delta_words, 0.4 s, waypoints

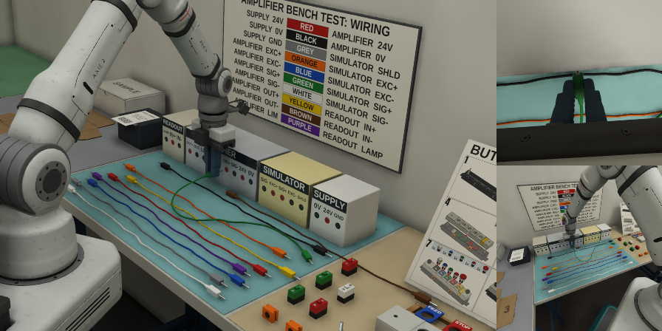R -62 643 1452, 0 100 0, 67 0 -74, 11. Base. Camera 700, 2 40 92, 100 -4 0

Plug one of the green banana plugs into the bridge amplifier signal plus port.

R right 8 up 2 away 8 tipaway 0 close 11 B499500500
